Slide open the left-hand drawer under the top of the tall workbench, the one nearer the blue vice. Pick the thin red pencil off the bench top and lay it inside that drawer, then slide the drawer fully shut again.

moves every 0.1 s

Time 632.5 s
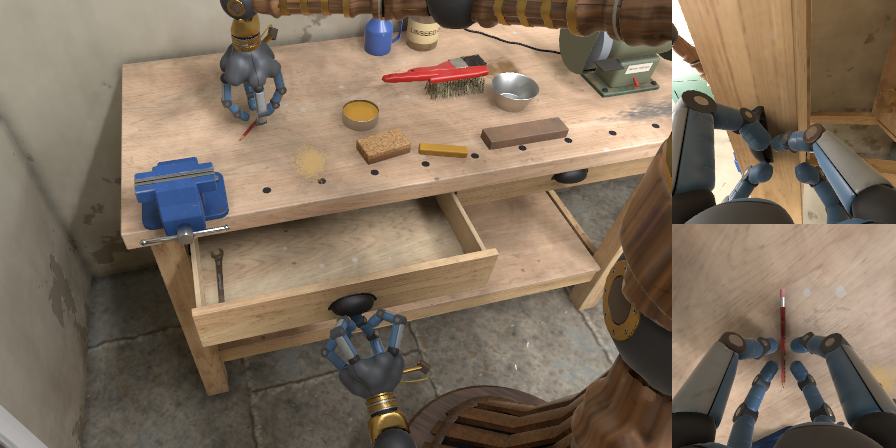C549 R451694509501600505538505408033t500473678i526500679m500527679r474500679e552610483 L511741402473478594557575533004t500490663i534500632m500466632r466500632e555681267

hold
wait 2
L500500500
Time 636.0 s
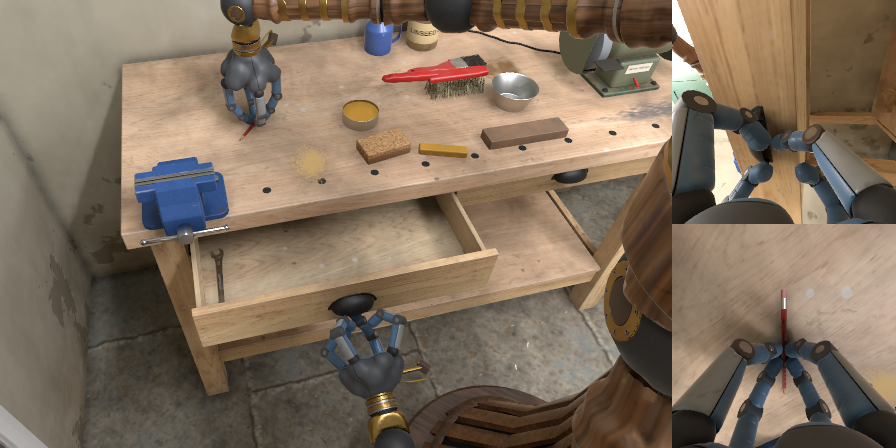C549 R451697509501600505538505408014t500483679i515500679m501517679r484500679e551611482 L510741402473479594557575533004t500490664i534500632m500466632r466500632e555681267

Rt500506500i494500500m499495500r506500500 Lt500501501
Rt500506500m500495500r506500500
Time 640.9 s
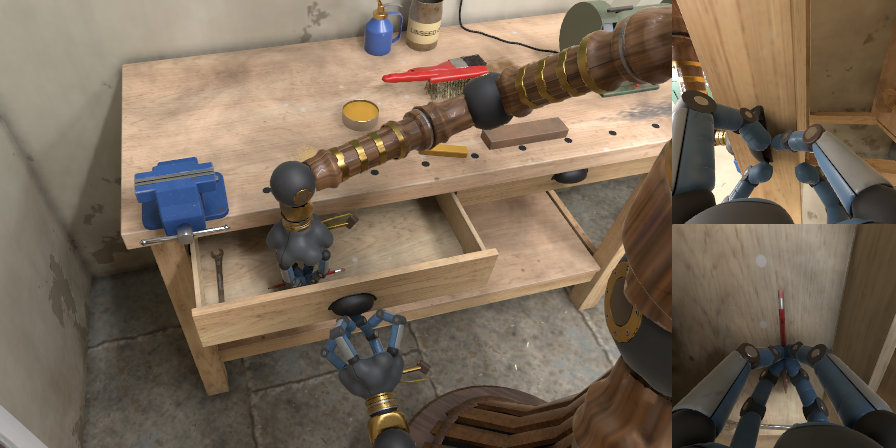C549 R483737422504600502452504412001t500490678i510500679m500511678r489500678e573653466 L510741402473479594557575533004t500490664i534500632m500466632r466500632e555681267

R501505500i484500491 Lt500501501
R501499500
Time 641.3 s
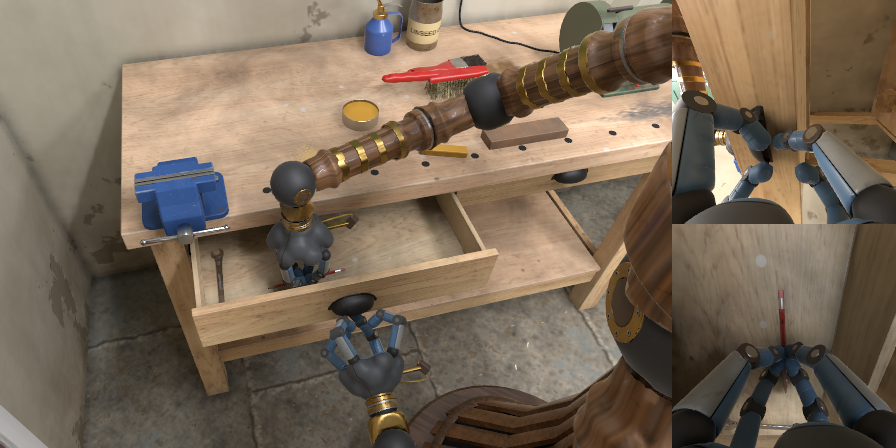C549 R483737422504600502452504412001t500490678i510500679m500511678r489500678e573653466 L510741402473479594557575533005t500491665i534500632m500466632r466500632e555682267

Lt500499499
Lt500498497
Lt500499498
Rt500509495i485500491m500486492 Lt500501501
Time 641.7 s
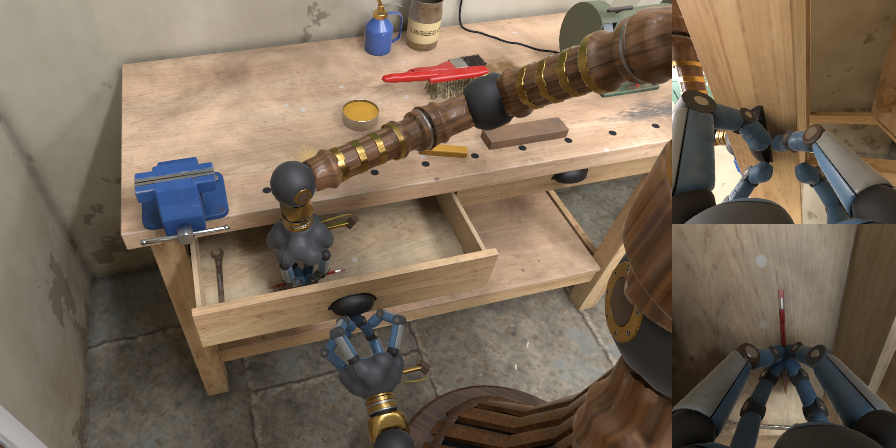C549 R483737422504600502452504412001t500490678i510500679m500511678r489500678e573653466 L510741402473479594557575533003t500489662i534500632m500466632r466500632e555681267

Rt500501497i494500494m500495495r505500495 Lt500502503
R501498500t500492498i512500499m500511499r489500499
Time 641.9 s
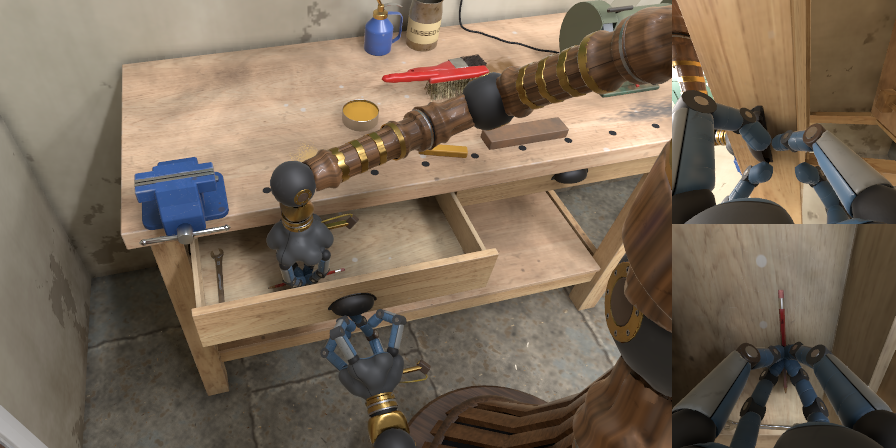C549 R483737422504600502452504412002t500490678i510500679m500511678r489500678e573653466 L510741402473479594557575533005t500491664i534500632m500466632r466500632e555681267

Rt500480501i523500501m500520501r478500500
R500498500t500483502i520500501m500522502r478500502 Lt500499500
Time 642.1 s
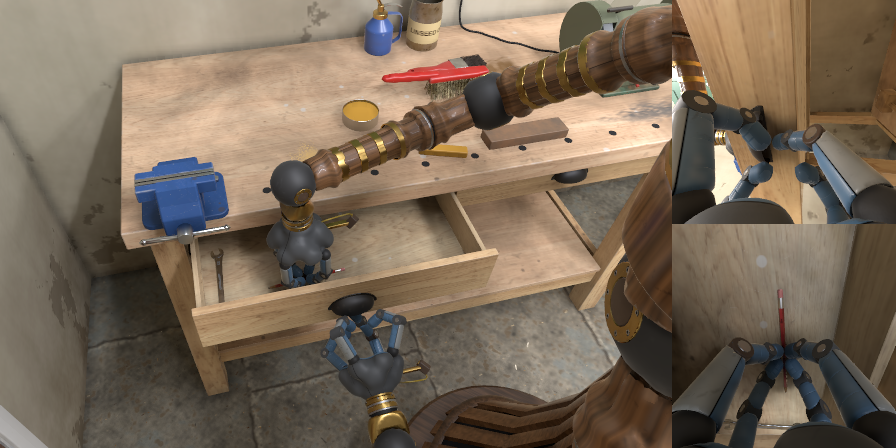C549 R483737422504600502452504412019t500481677i519500677m500520677r480500677e573653466 L510741402473479594557575533005t500491665i534500632m500466632r466500632e555681267

R501498499t500484502i516500501 Lt500498498
R501497499 Lt500498497
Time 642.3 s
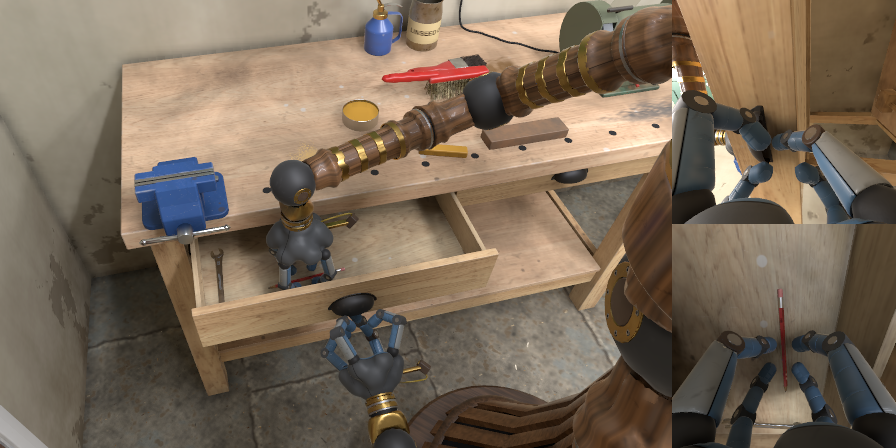C549 R483737422504600502452504412042t500470679i531500678m500532679r468500678e573653466 L510741402473479594557575533004t500490664i534500632m500466632r466500632e555681267

R501493500 Lt500501500
R501486500 Lt500502502
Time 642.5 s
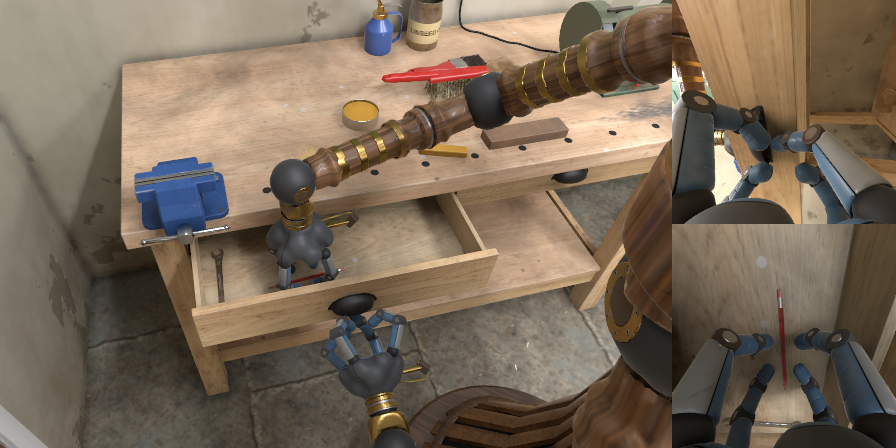C549 R483735422504600502452504412049t500465679i535500678m500535679r466500679e573652466 L510741402473479594557575533003t500489663i534500632m500466632r466500632e555681267

R501475500
R500464500
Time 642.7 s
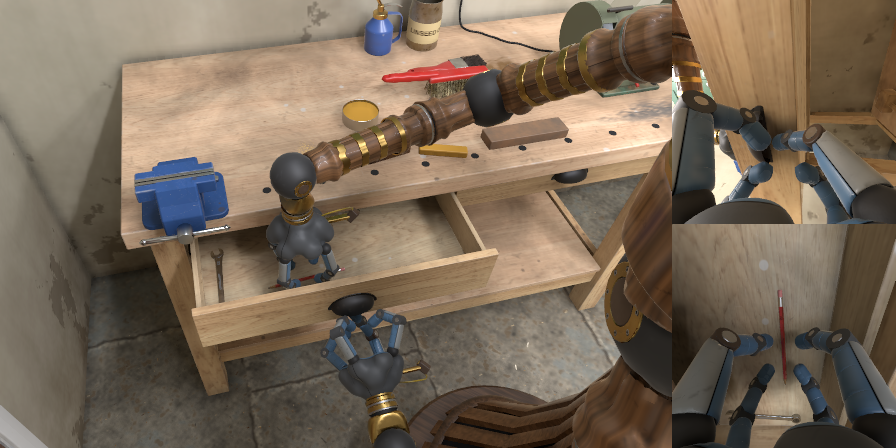C549 R483730422504600502452504412050t500465679i535500679m500535679r465500679e573651468 L510741402473479594557575533005t500491664i534500632m500466632r466500632e555681267

R500454500
R501448499e491483512 Lt500499499
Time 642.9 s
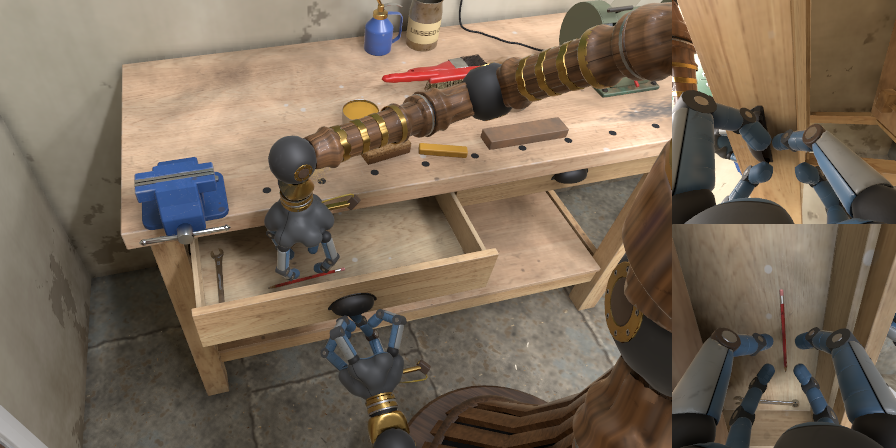C549 R483720422504600502452503413050t500465679i535500679m500535679r465500679e572649470 L510741402473479594557575533005t500491665i534500632m500466632r466500632e555681267

R501446499e489480512
R500445499e485472516 Lt500500501
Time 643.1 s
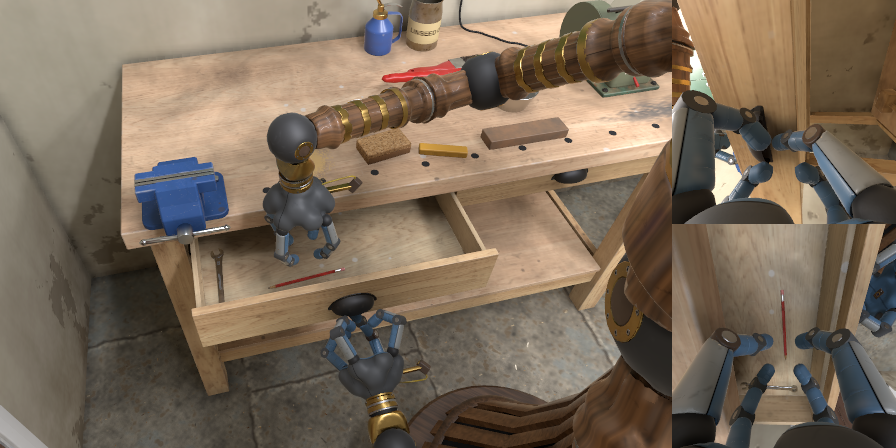C549 R483708422504600502452503413050t500465679i535500679m500535679r465500679e570645473 L510741402473479594557575533004t500490664i534500632m500466632r466500632e555681267

R500446499e480457525 Lt500501501
R500450499e480453525 Lt500501501
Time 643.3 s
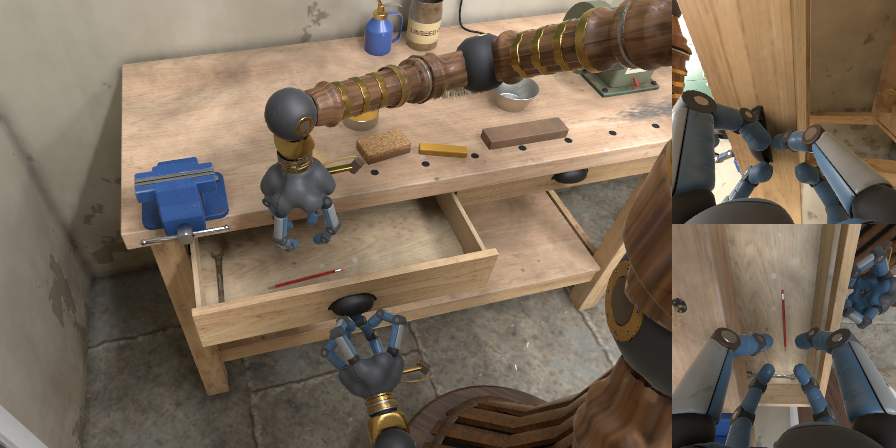C549 R483696422504600502452504413050t500465679i535500679m500535679r465500679e566636478 L510741402473479594557575533004t500490665i534500632m500466632r466500632e555681267

R500460500e485460518 Lt500501500
R501473500e489469512 Lt500500498
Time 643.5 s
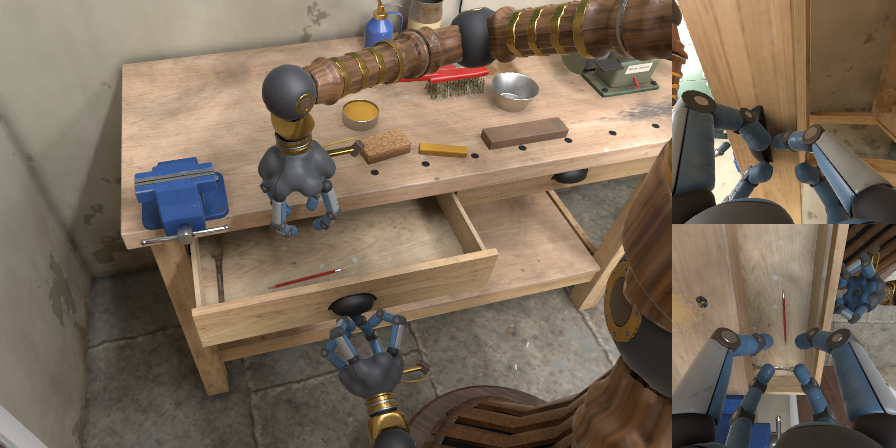C549 R483687422504600502452504412050t500465679i535500679m500535679r465500679e563627483 L510741402473479594557575533005t500491665i534500632m500466632r466500632e555681267

R501486499e493482506
Re497494502 Lt500500501
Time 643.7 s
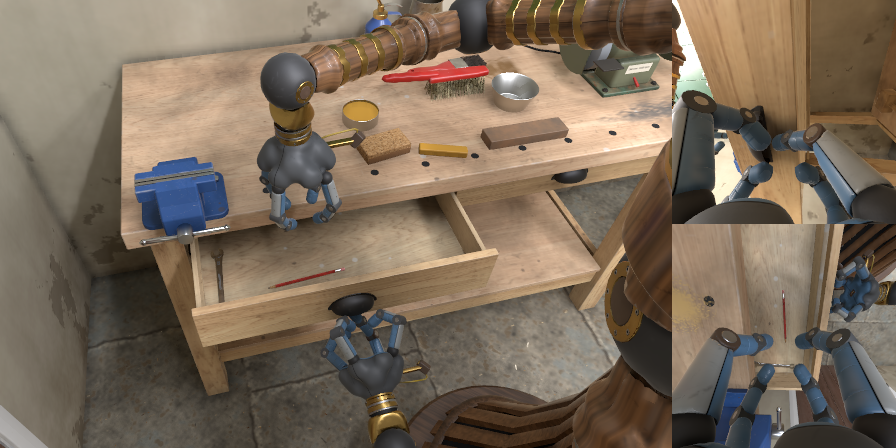C549 R483684422504600502452504412050t500465679i535500679m500535679r465500679e562622484 L510741402473479594557575533004t500490663i534500632m500466632r466500632e555681267

hold
hold
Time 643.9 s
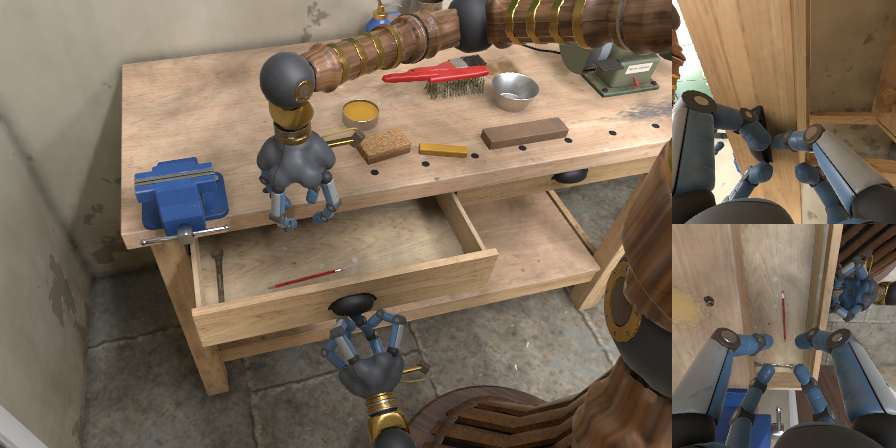C549 R483684422504600502452504412050t500465679i535500679m500535679r465500679e562622484 L510741402473479594557575533005t500491664i534500632m500466632r466500632e555682267

L499499507
L497499517t500500499
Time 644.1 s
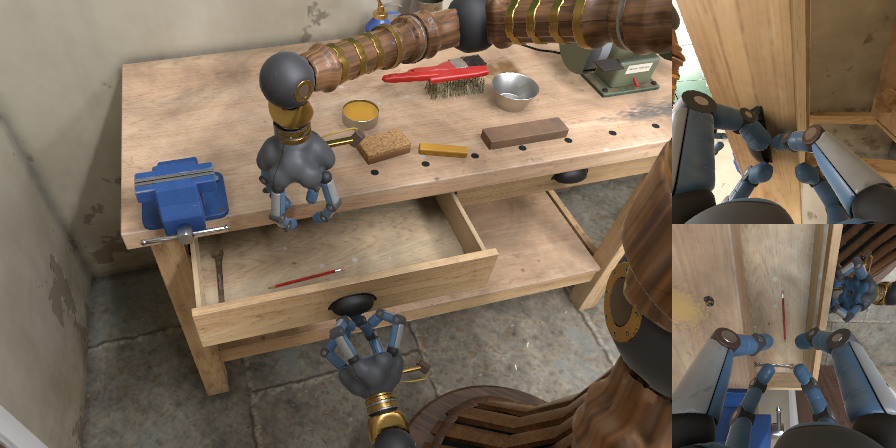C549 R483684422504600502452504412050t500465679i535500679m500535679r465500679e562622484 L510741403473479594557575533002t500488663i534500632m500466632r466500632e555682268

L493498528t500501500
L491498539t500503501
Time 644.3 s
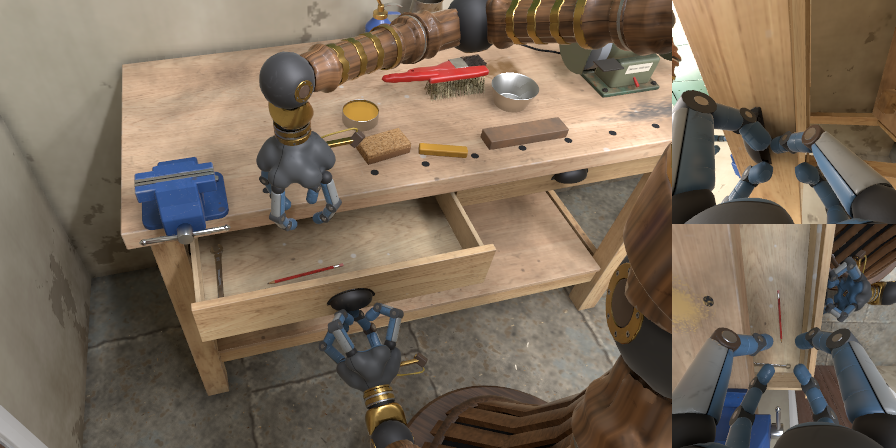C549 R483684422504600502452504412050t500465679i535500679m500535679r465500679e562622484 L509741407473478594557575534002t500488661i534500632m500466632r466500632e555683273

L489498547t500504502
L488498552t500505503
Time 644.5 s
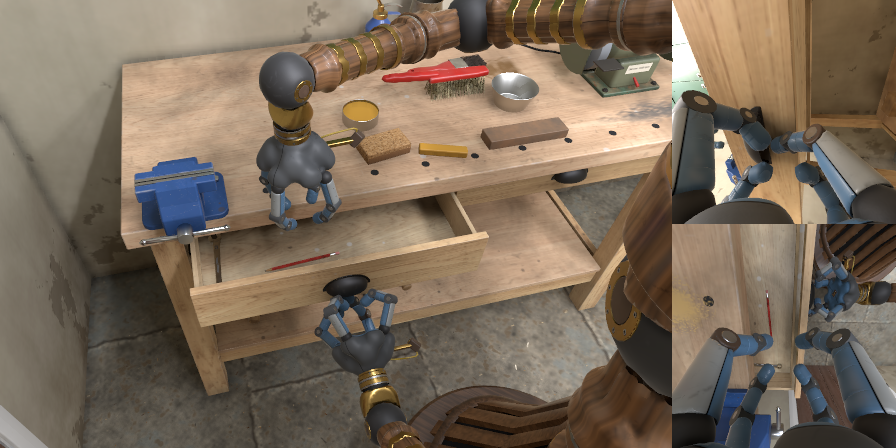C549 R483684422505600502452504412050t500465679i535500679m500535679r465500679e562622484 L506741417473478594557575534002t500488661i534500632m501467631r466500632e555685282

L487499554t500506505
L488499554t500506506
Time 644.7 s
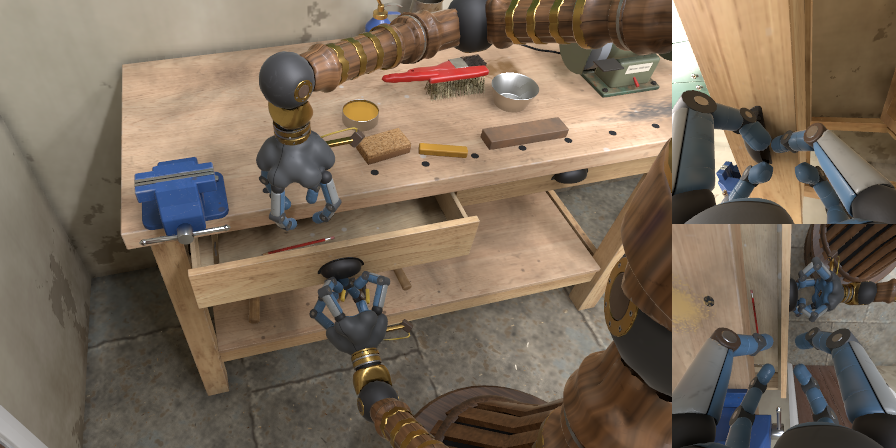C549 R483684422505600502452504412050t500465679i535500679m500535679r465500679e562622484 L503741425473477594557575534003t500489661i534500632m501467631r466500632e555686294

L488499553t500505507
L488499551
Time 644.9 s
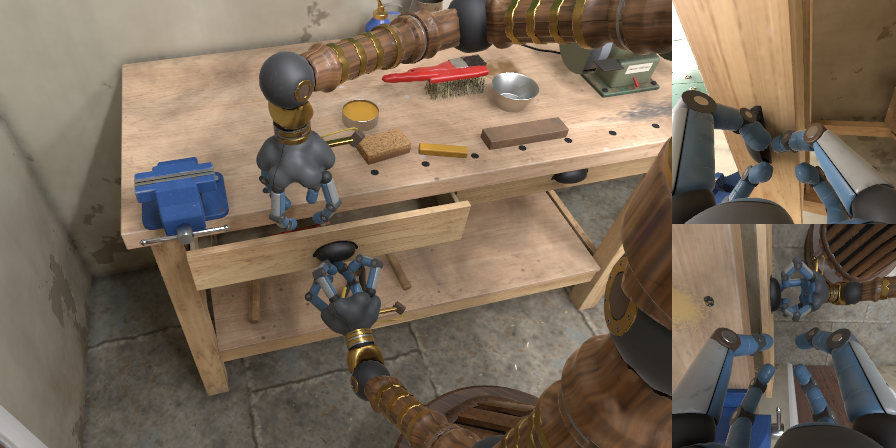C549 R483684422504600502452504412050t500465679i535500679m500535679r465500679e562622484 L500741439473477594557575534003t500489661i534500632m500466632r466500632e557686308

L489498544t500502504
L491498536
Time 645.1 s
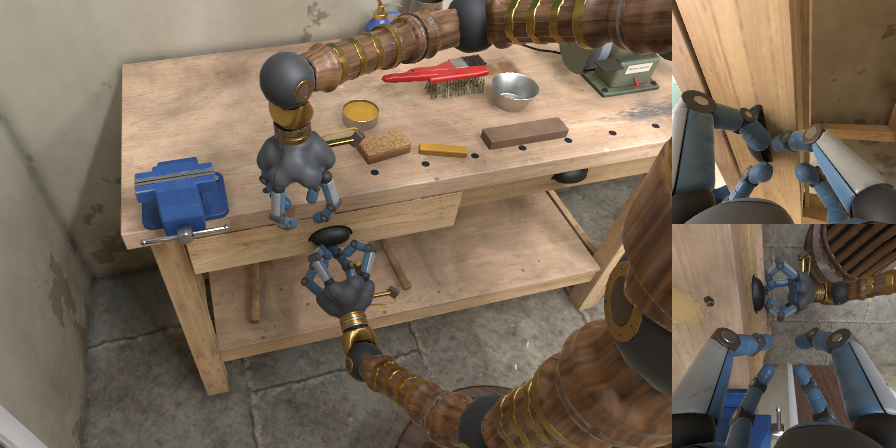C549 R483684422504600502452504412050t500465679i535500679m500535679r465500679e562622484 L497741449473477594557575534004t500490664i534500632m500466632r466500632e557684321

L494499526t500500501
L495498518t500500501
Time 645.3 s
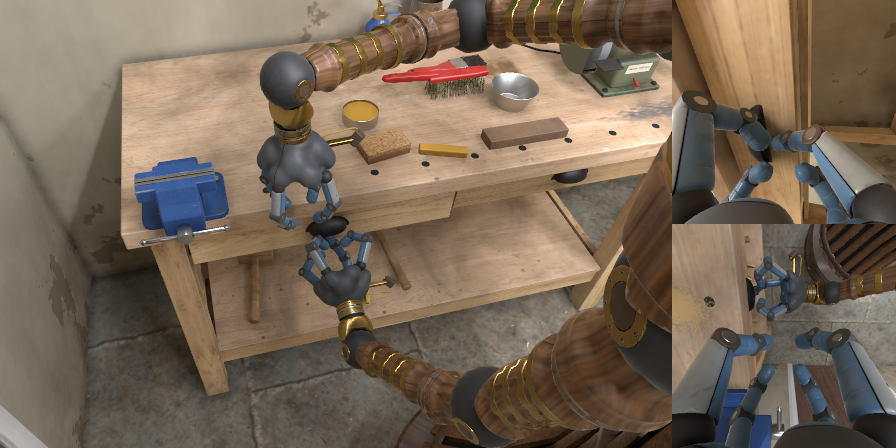C549 R483684422504600501452503412050t500465679i535500679m500535679r465500679e562622485 L495741455473478594557575534003t500489663i534500632m500466632r466500632e555682328

L497498512t500500499
L498498509t500502499
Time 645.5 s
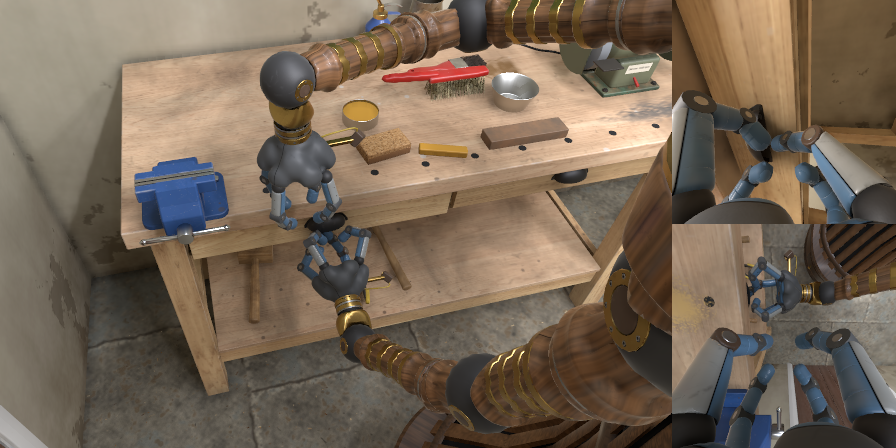C549 R483684422504600502452503412050t500465679i535500679m500535679r465500679e562622484 L495741458473478594557575534003t500489663i534500632m500466632r466500632e554681332

L498499506t500502500
L499499504t500501502
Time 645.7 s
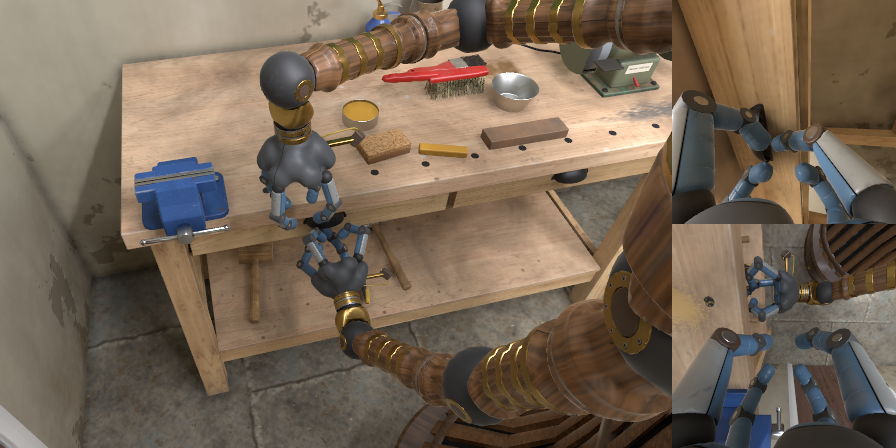C549 R483684422504600502452503412050t500465679i535500679m500535679r465500679e562622484 L494741460473478594557575533004t500490662i534500632m500466632r466500632e553680334

Lt500501503
hold
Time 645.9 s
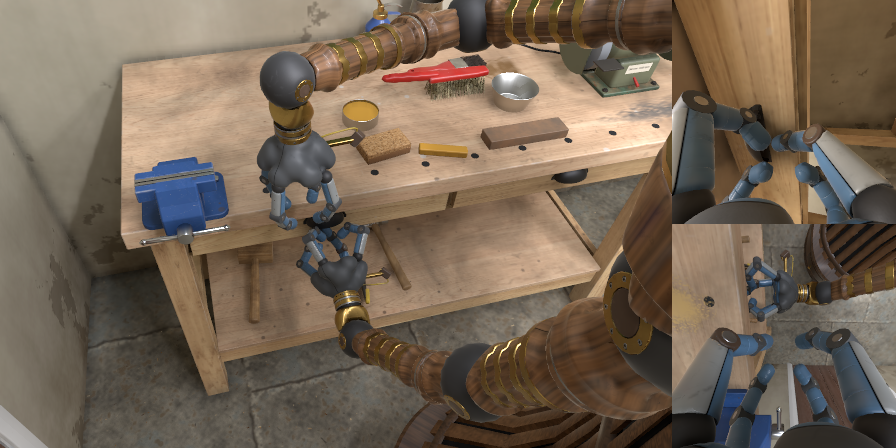C549 R483684422504600501452503412050t500465679i535500679m500535679r465500679e562622484 L494741460473479594557575533003t500489663i534500632m500466632r466500632e552680335

hold
Lt500501501
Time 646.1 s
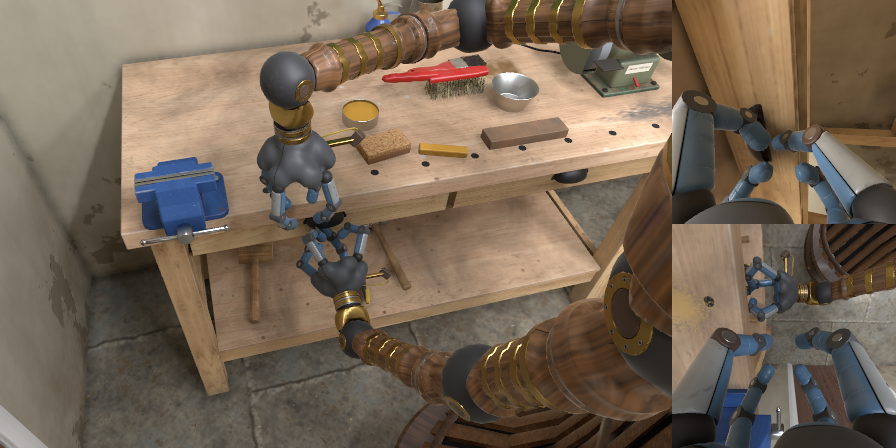C549 R483684422504600502452503412050t500465679i535500679m500535679r465500679e562622484 L494741460473479594557575533004t500490664i534500632m500466632r466500632e552680334

Lt500501500
L502498495t500501498
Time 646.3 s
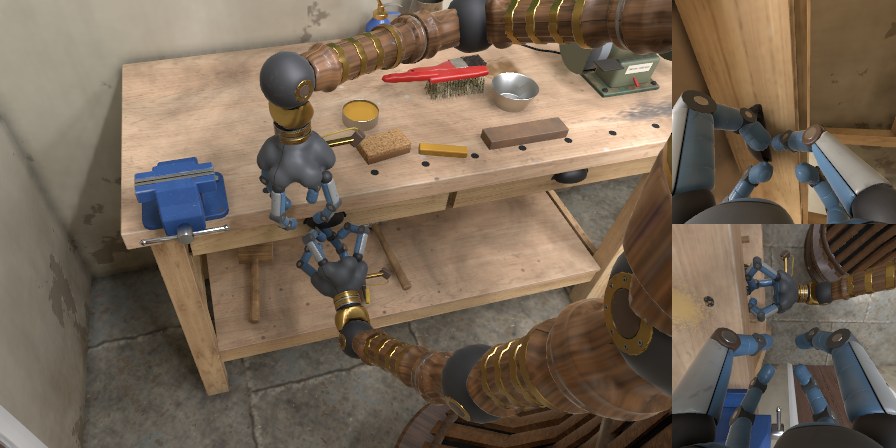C549 R483684422504600501452503412050t500465679i535500679m500535679r465500679e562622484 L494741460473479594557575533004t500490664i534500632m500466632r466500632e552680334

L504498485
L508500470t500501500
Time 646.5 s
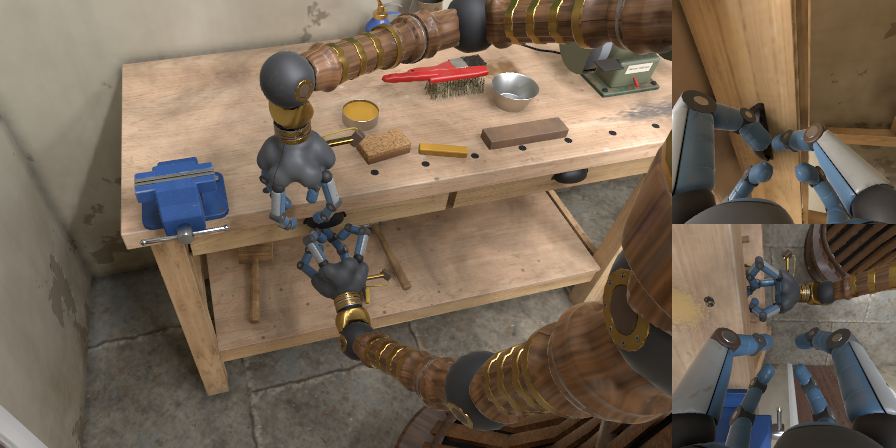C549 R483684422504600501452503412050t500465679i535500679m500535679r465500679e562622484 L495741458473479594557575533004t500490662i534500632m500466632r466500632e554681330

L511499458t500500502
L512498455t500501503
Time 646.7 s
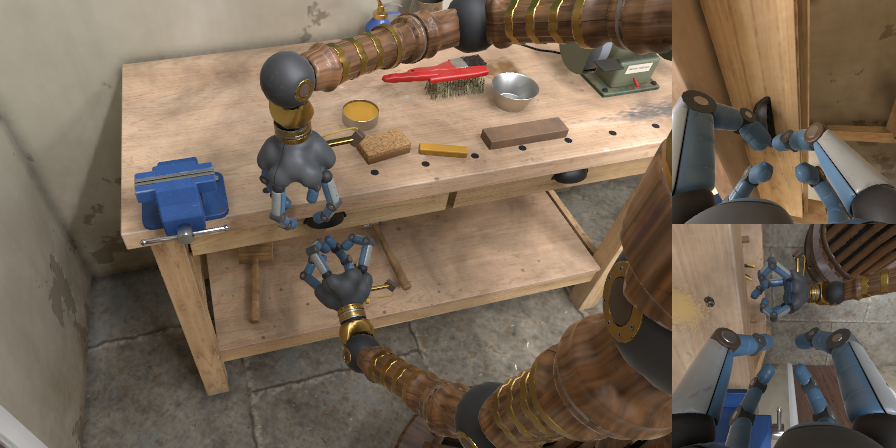C549 R483684422504600501452503412050t500465679i535500679m500535679r465500679e562622484 L496741452473479594557575533005t500491663i534500632m500466632r466500632e557684318

L511498459t500500502
L508499468
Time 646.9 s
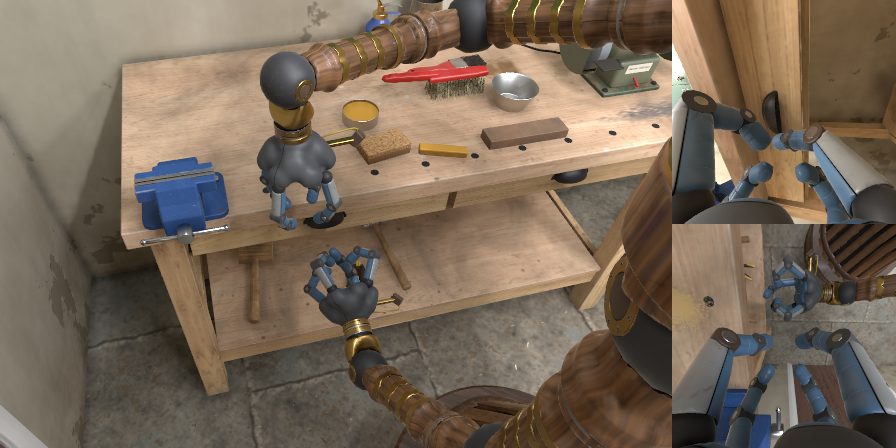C549 R483684422504600502452503412050t500465679i535500679m500535679r465500679e562622484 L500741440473480594558575532005t500491665i534500632m500466632r466500632e557686306

L506500478
L504499487
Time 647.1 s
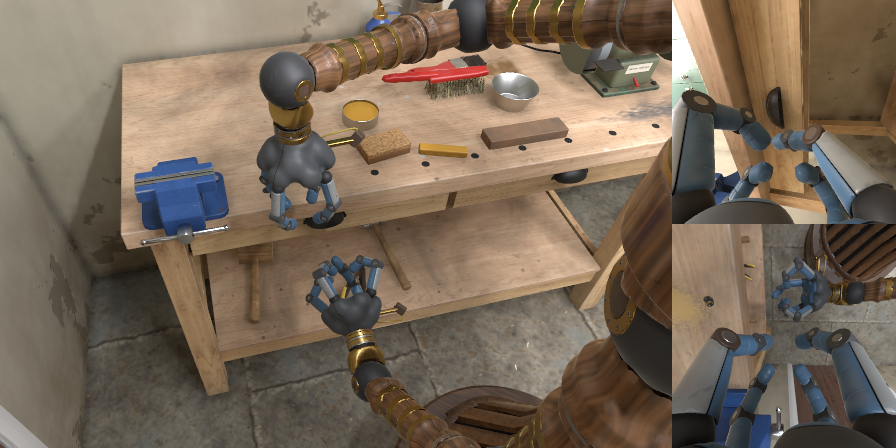C549 R483684422504600502452503412050t500465679i535500679m500535679r465500679e562622484 L501741436473480594558575533005t500491665i534500632m500466632r466500632e556686300

hold
hold
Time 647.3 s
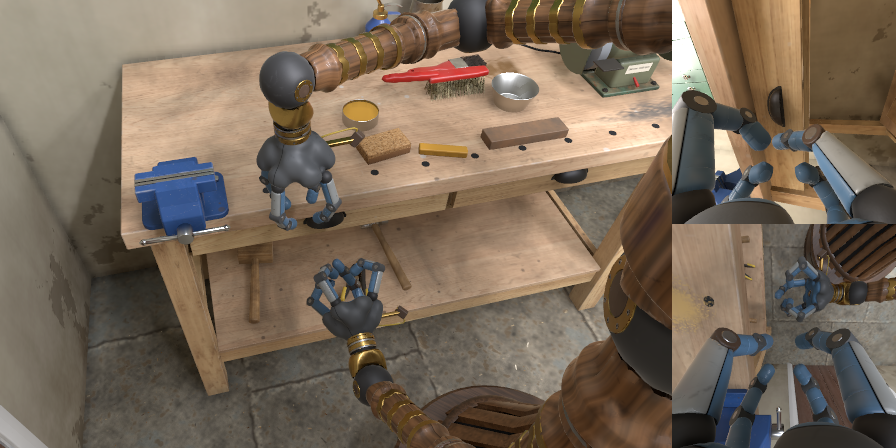C549 R483684422504600501452503412050t500465679i535500679m500535679r465500679e562622484 L501741434473479594557575533005t500491665i534500632m500466632r466500632e556686298

hold
hold
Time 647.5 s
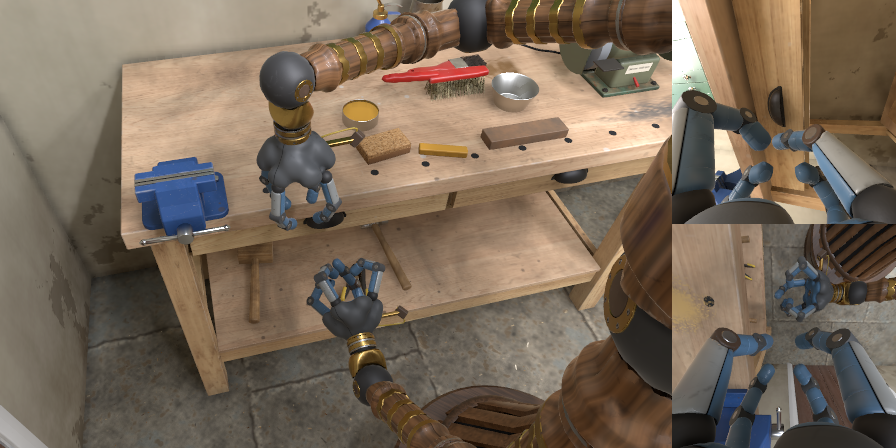C549 R483684422504600502452503412050t500465679i535500679m500535679r465500679e562622484 L501741434473479594557575533005t500491665i534500632m500466632r466500632e556686299

hold
hold
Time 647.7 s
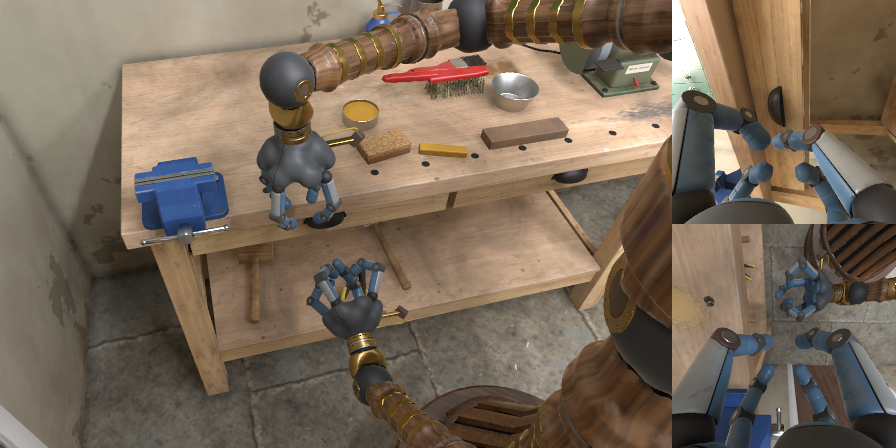C549 R483684422504600502452503412050t500465679i535500679m500535679r465500679e562622484 L501741434473479594557575533005t500491665i534500632m500466632r466500632e556686299

hold
hold
